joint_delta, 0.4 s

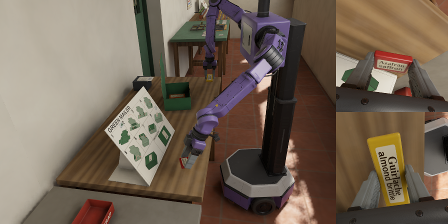R joints 133 46 6 137 -95 -42 8, 309 -272 68, 0 0 -100, -99 17 0, 44. L joints 107 73 30 64 -43 -35 -10, 516 659 72, 43 7 -90, -17 99 0, 59. Torso joints 818. Base. Camera 515 1518 781, 6 -88 -48, -100 -2 -8

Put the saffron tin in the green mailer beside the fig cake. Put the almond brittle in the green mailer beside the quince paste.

R516497497502522498490492 L526508489510483489516492 B500500500
